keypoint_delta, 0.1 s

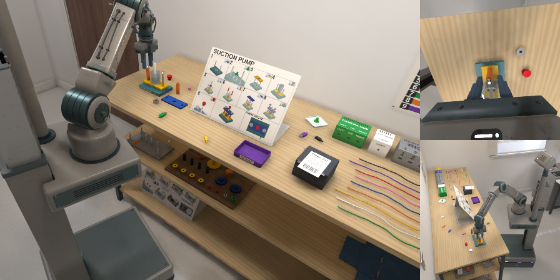R -266 636 1382, 0 100 -1, 58 1 82, 33. Base. Camera 751, 4 62 79, 100 -7 0

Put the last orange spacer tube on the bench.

R501525500500501500500501500 B500500500
